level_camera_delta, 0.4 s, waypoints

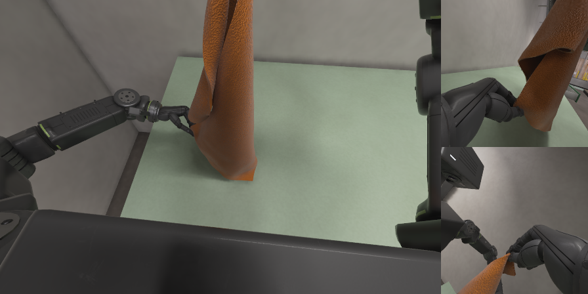R 14 37 247, -54 81 -23, -79 -59 -20, 0, tips 13 37 104, 19 42 106, 4 42 106, -11 38 102, -23 40 92. L -80 438 305, 62 51 -60, -76 20 -61, 0, tips 15 -33 105, 18 -44 106, 4 -43 106, -11 -38 102, -23 -40 92. Base. Head 6 60. Camera 1363, 0 87 50, 100 0 0

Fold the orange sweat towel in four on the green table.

R500500500500500500500t505536476i496477487m500488493r500500500l500501500 L498499501500499500500t504459474i497524487m501514492r500500500l500499500 B500500500
